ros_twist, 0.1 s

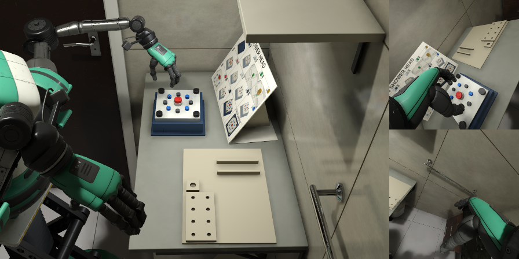R 439 -272 547, 0 0 -100, 100 0 0, 96, tips 15 -12 123, 21 106 124, 4 106 125, -13 107 122, -28 104 102. L 321 543 207, 0 -1 -100, -96 28 0, 60, tips 15 -9 124, 24 -84 125, 7 -84 125, -10 -40 66, -21 -39 60. Base. Camera 665 -671 1154, -13 71 -69, 98 19 1

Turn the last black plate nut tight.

right_twist: {linear: {x: 0.000, y: 0.000, z: 0.000}, angular: {x: 0.00, y: 0.00, z: 0.00}}
right_gripper: {position: 0.096}
right_thumb: {thumb_x: 0.000, thumb_y: 0.000, thumb_z: 0.000}
right_index: {index_x: 0.000, index_y: 0.000, index_z: 0.000}
right_middle: {middle_x: 0.000, middle_y: 0.000, middle_z: 0.000}
right_ring: {ring_x: 0.000, ring_y: 0.000, ring_z: 0.000}
right_little: {little_x: 0.000, little_y: 0.000, little_z: 0.000}
left_twist: {linear: {x: 0.006, y: 0.023, z: 0.021}, angular: {x: 0.03, y: -0.04, z: 0.68}}
left_gripper: {position: 0.060}
left_thumb: {thumb_x: 0.000, thumb_y: 0.000, thumb_z: 0.000}
left_index: {index_x: 0.000, index_y: 0.000, index_z: 0.000}
left_middle: {middle_x: 0.000, middle_y: 0.000, middle_z: 0.000}
left_ring: {ring_x: 0.000, ring_y: 0.000, ring_z: 0.000}
left_little: {little_x: 0.000, little_y: 0.000, little_z: 0.000}
cmd_vel: {linear: {x: 0.000, y: 0.000}, angular: {z: 0.00}}
